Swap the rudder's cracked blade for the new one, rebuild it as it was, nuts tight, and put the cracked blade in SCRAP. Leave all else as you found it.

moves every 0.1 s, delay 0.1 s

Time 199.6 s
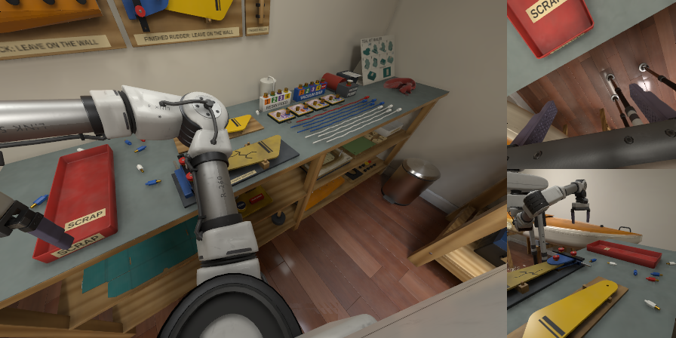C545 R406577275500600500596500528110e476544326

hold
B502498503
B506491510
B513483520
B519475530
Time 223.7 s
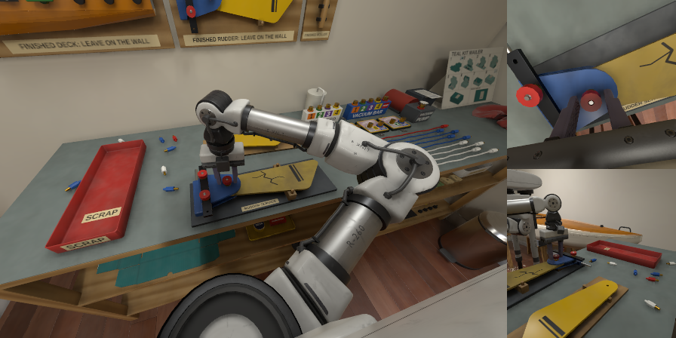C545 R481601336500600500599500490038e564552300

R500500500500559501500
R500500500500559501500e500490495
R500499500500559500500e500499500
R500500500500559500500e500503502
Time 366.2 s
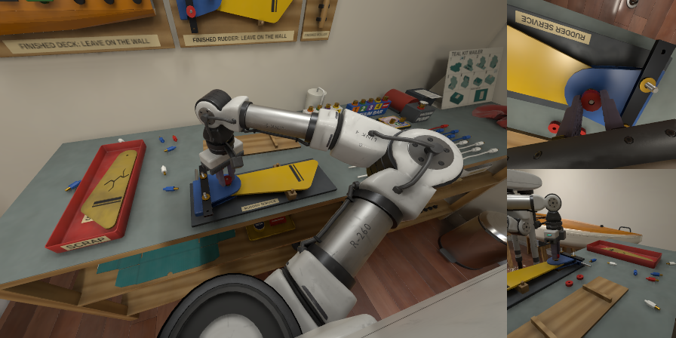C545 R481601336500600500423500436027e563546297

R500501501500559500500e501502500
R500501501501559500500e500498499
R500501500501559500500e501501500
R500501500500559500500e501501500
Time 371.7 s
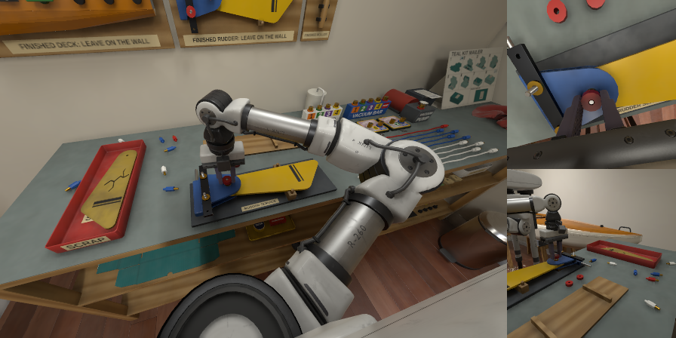C545 R481601336500600500600500495027e564549298

R500500500500558500500e499490496
R500500500500559500500e499494498
R500500500500559500500e499500501
R500500500500559500500e500502501
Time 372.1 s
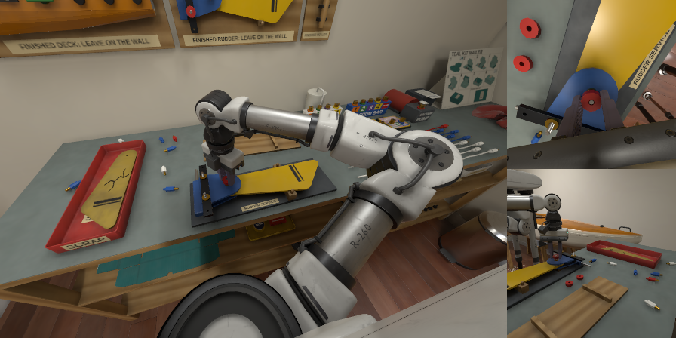C545 R481601336500600500563500422027e563546297

R500500500500558500500e500502501
R500500500500558500500e500500500
R500500500500559500500e500499500
R500500500500559500500e501499499
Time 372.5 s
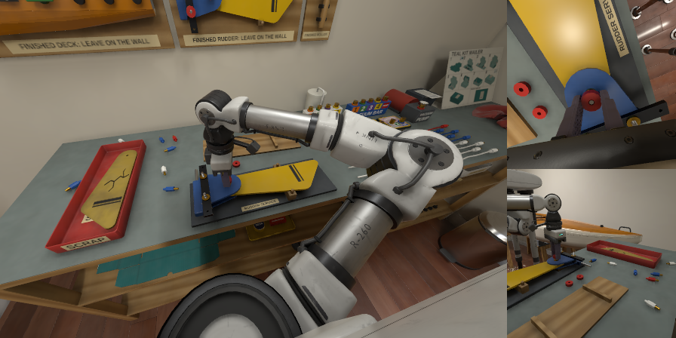C545 R481601336500600500495500400027e563546297

R500500500500558500500e500499499
R500500500500558500500e501504501
R500500501500559500500e500500500
R500500501500559500500e500501501
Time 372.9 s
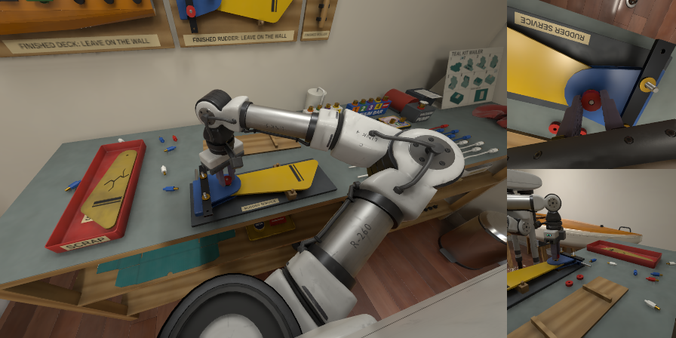C545 R481601336500600500422500437027e563546297

R500500501501559500500e501497498
R500500501500559500500e500500500
R500500501500559500500e500498499
R500500501501558500500e501503501
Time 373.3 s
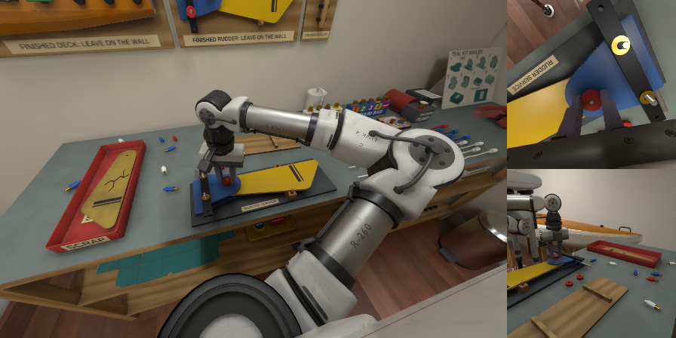C545 R481601336500600499402500517027e563546297

R500500501501558500500e500498499
R500500501500559500500e501501500
R500500501500559500500e499495498
R500500501500558500500
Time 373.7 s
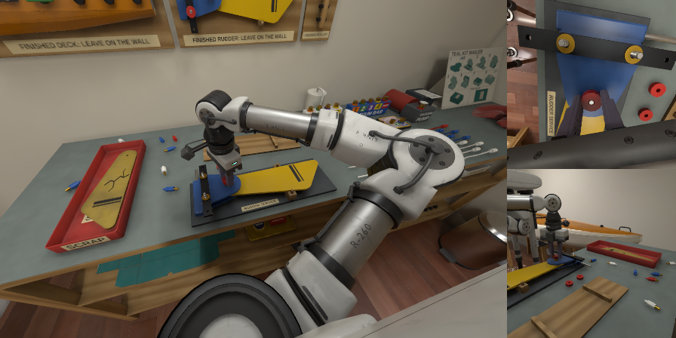C545 R481601336500600499447500585027e563546297

R500500500500555500511
R500500500500536500500
R500500500500515500500
hold
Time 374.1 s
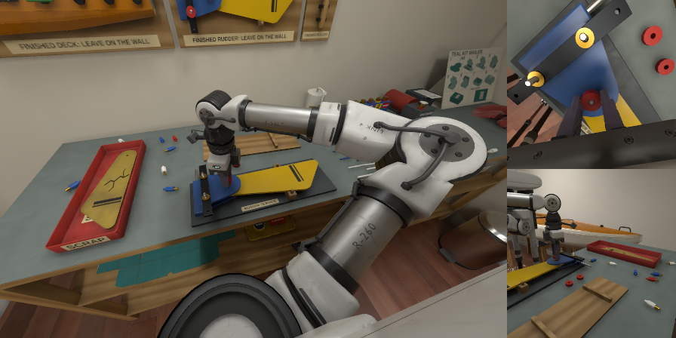C545 R481601336500600500516500599027e562539294

hold
hold
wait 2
R500500500500477500500e503513506
R500500500500453500500
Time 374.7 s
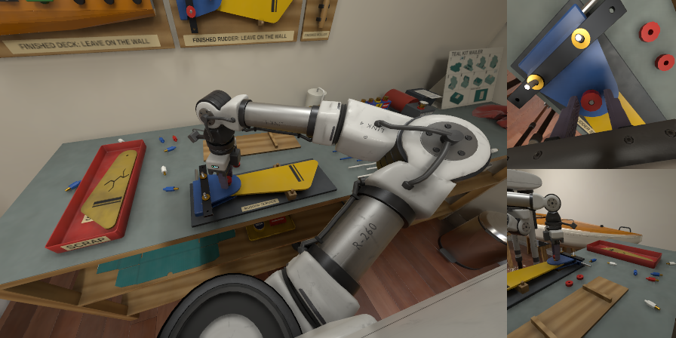C545 R481601336500600500516500599038e562541295

R500501501500442500500
R500500500500442500500
R500500500500442500500e503526510
R501500500501442500500
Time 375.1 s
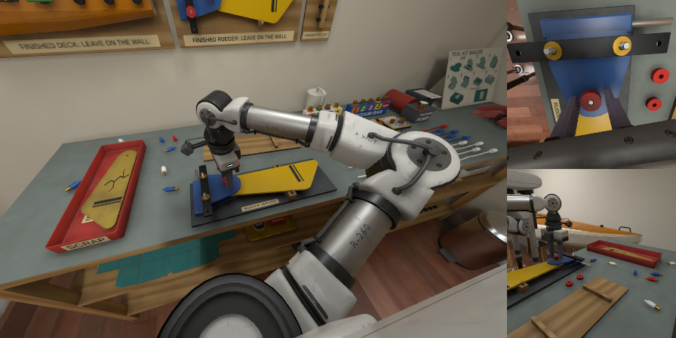C545 R481601336500600499448500585038e563549298

R500501500501441500500
R500500500500441499500e500508504
R500500500500441499500e499504503
R500500500500442500500e500500500
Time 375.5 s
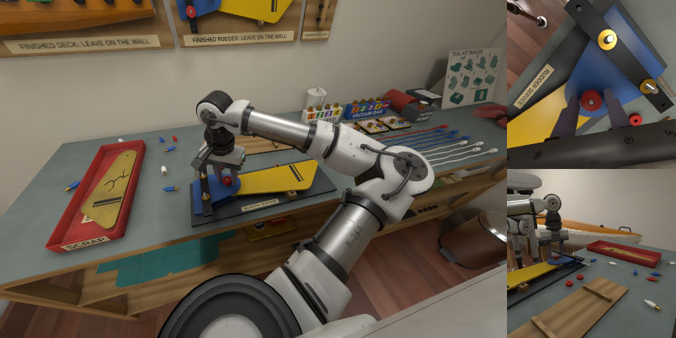C545 R481601336500600500402500517038e564557301

R500500500500442500500e500501500
R500500500500442500500e500498499
R500500500500441500500e501499499
R500500500500441500500e501502500
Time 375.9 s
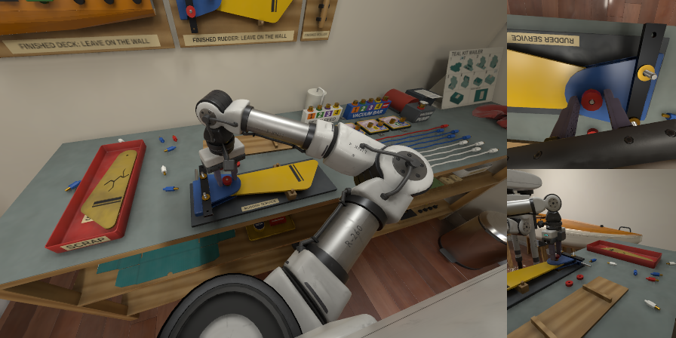C545 R481601336500600500421500438038e564557301

R500500500500442500500e500500500
R500500500500442500500e499504502
R500500500500442500500e500498499
R500500500500441500500e500501500
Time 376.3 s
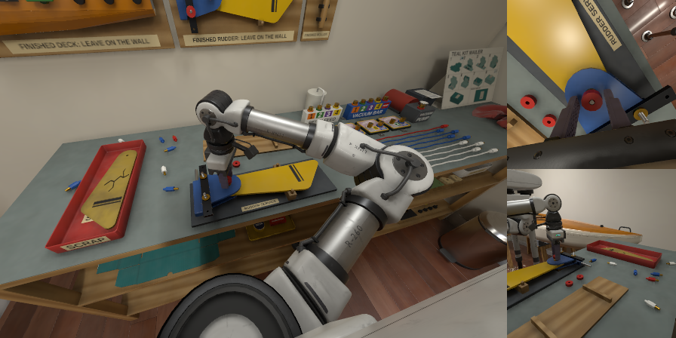C545 R481601336500600500494500400038e564557302

R500500500500441500500e500495498
R500500500500441500500
R500500500500442500500e499498500
R500500500500442500500e500500500
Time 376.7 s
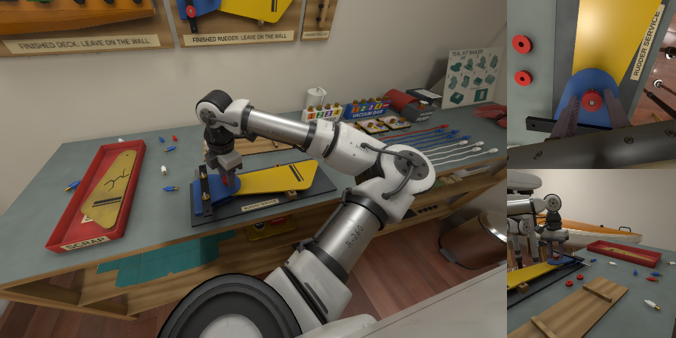C545 R481601336500600500571500429038e564557301

R500500500500442500500e500499500
R500500500500441500500e499501501
R500500500500441500500e499498500
R500500500500445500462e499496499
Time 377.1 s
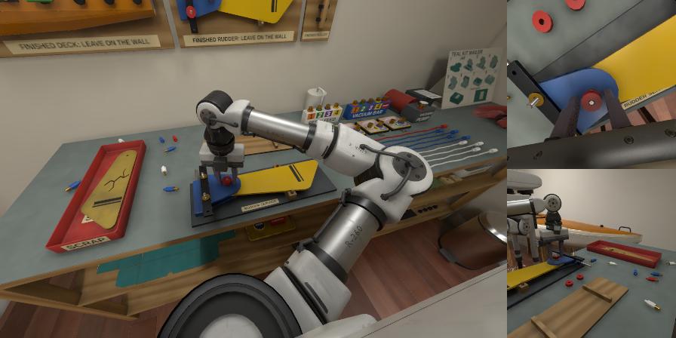C545 R481601336500600500599500517038e564557301

R500500500500465500500
R500500500500486500500
R500500500500497500500
hold
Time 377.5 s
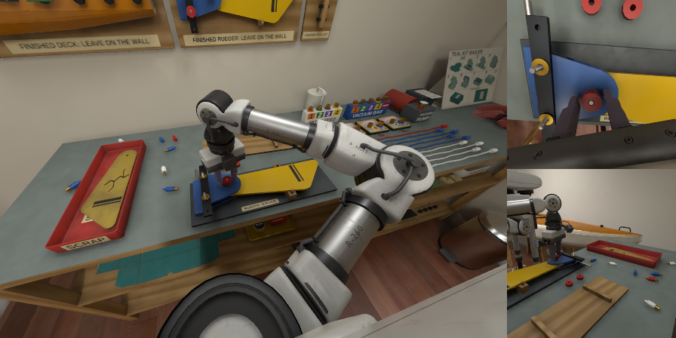C545 R481601336500600500583501556028e564557301

hold
hold
hold
R500500500500523500500
R500500500500547500500
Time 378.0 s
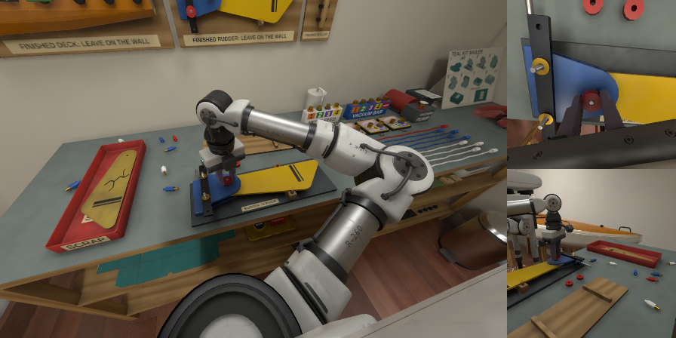C545 R481601336500600500584500554027e564557301

R500500500500558500500e499474490
R500500500500558500500
R500500500500558500500e498486495
R500500500500558500500e499493497
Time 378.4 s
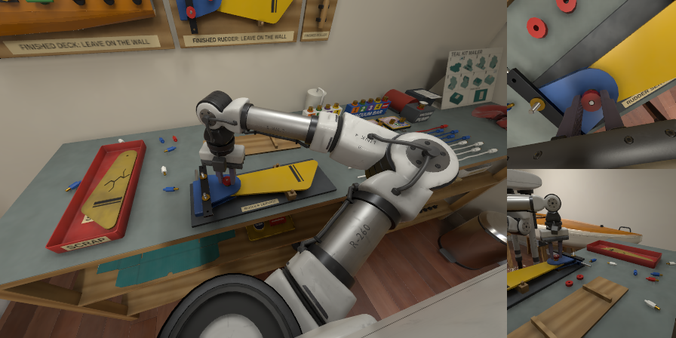C545 R481602336500600500597500475027e563548298

R500500500500559500500e499500500
R500500500500559500500e499498499
R500500500500558500500e500501501
R500500500500558500500e499498500
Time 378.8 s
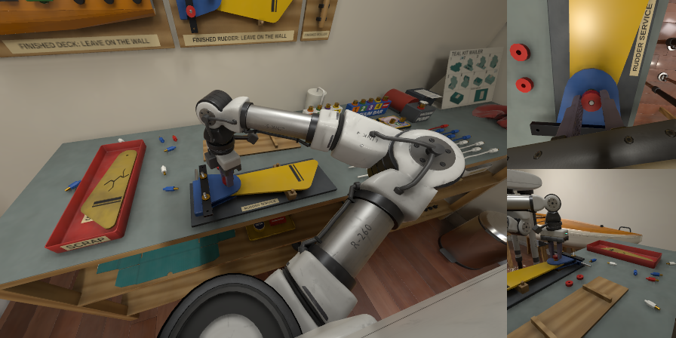C545 R481601336500600500546500411027e563546297

R499500500500559500500e501504502
R499500500500559500500
R499500500500559500500e500501501
R499500501500559500500e500499500
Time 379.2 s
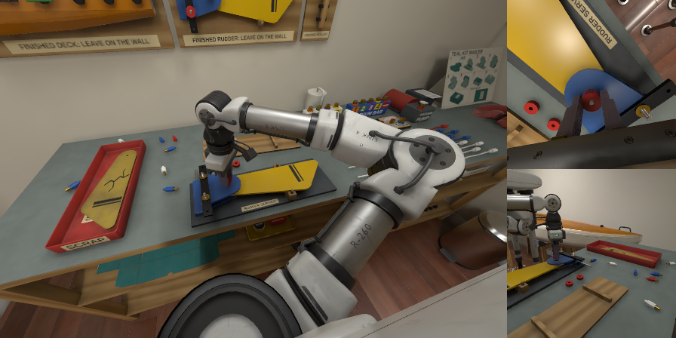C545 R481601336500600500464500407027e563546297

R500500501500558500500e501503501
R500500501500558500500e500496498
R500500501500559500500e501501500
R500500501500559500500e501501500
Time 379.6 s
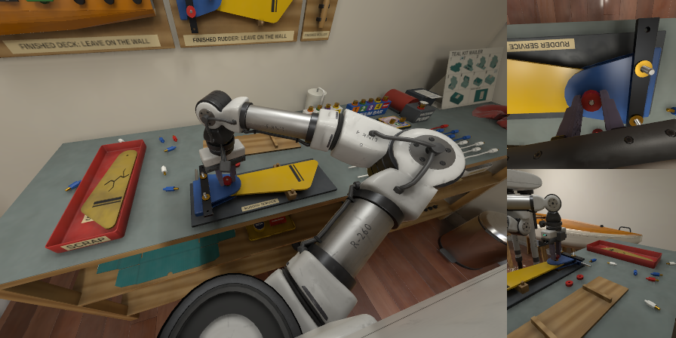C545 R481601336500600500403500475027e563546297

R500500501500559500500e501503501
R500500501500559500500e501499499
R500500501501558500500e500500500
R500500501501558500500e500498499
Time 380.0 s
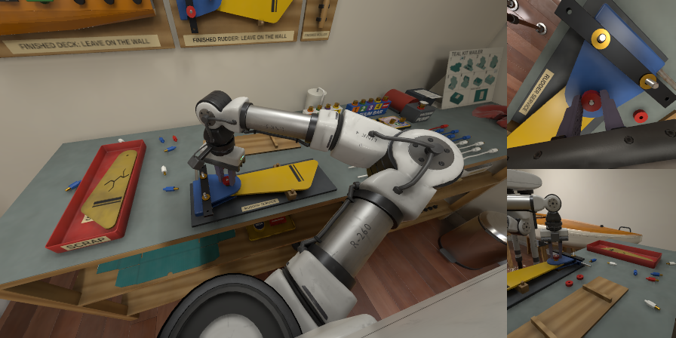C545 R481601336500600500417500556027e563546297

R500500501500559500500e500500500
R500500501500559500500
R500500501501559500500e497481492
R501500501500555500511e497484493
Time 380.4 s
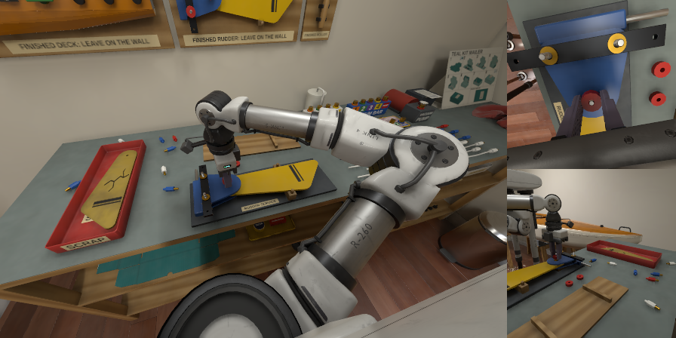C545 R481602336500600500487500599027e562542296

R501500501500536500500
Re499498499
R501500500500503500500
R500500500
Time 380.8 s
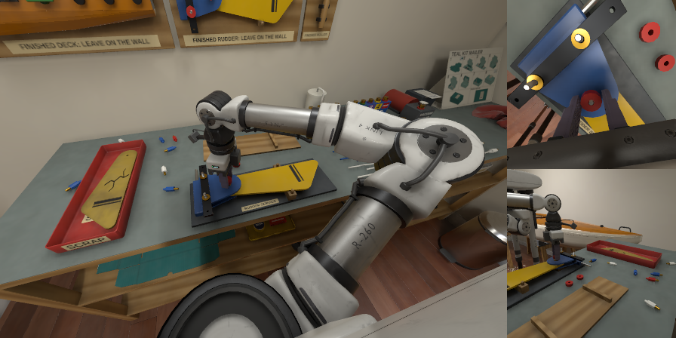C545 R481602336500600499519501598038e562540295

hold
hold
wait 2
R500500500501476500500
R500500500501452500500
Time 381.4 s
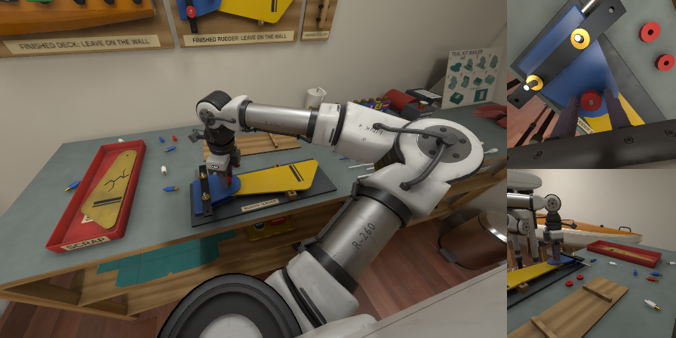C545 R481601336500600500517500599038e562542295

R500501500500442500500e504528512
R500500500500441499500
R500500500500441499500
R500500500500441500500
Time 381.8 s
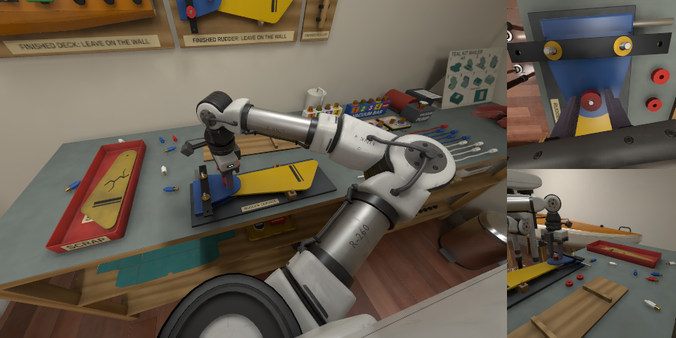C545 R481602336500600500438500579038e564552300

R500500500500441500500
R500500500500441500500e500508503
R500500500500441500500e500503501
R500500500500441500500e500495498
